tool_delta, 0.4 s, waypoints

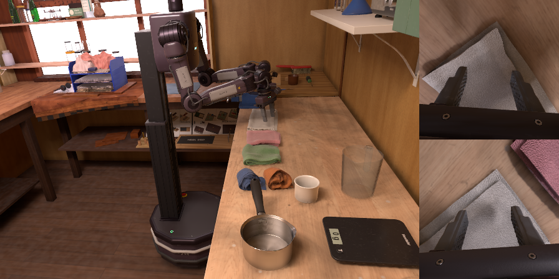R 259 572 1477, 16 99 -3, -71 9 -70, 55. L 291 572 1687, 11 99 1, 61 -6 -79, 56. Base. Camera 1514, -3 42 91, 100 7 0

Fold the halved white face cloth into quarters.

R506492502508505452503 L485485495503503514503 B500500500
